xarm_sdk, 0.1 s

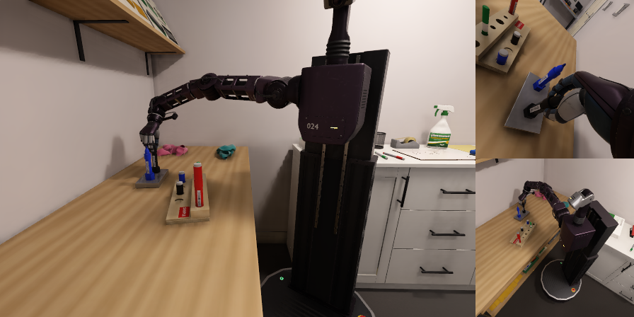R 275 -654 928, 0 -1 -100, 90 44 0, 23, tips 13 22 104, 20 58 105, 5 57 105, -8 34 55, -18 33 50. Base. Camera 806 192 1146, -77 -58 -27, -60 80 0
arm.set_servo_cartesian([274.5, -653.6, 927.5, 179.9, 0.4, 115.9])
arm.set_gripper_position(239)
arm.move_thumb(12.7, 22.2, 104.3)
arm.move_index(20.0, 58.0, 104.9)
arm.move_middle(5.5, 57.0, 104.8)
arm.move_ring(-8.4, 33.8, 55.2)
arm.move_little(-18.2, 33.2, 49.6)
base.move(0.0, 0.0, 0.0)

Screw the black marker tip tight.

arm.set_servo_cartesian([272.5, -654.2, 927.0, 179.9, 0.1, 117.9])
arm.set_gripper_position(222)
arm.move_thumb(12.7, 21.3, 104.3)
arm.move_index(20.1, 56.7, 104.9)
arm.move_middle(5.5, 55.1, 104.8)
arm.move_ring(-8.4, 33.8, 55.3)
arm.move_little(-17.8, 33.3, 49.4)
base.move(-0.2, 0.0, 0.0)
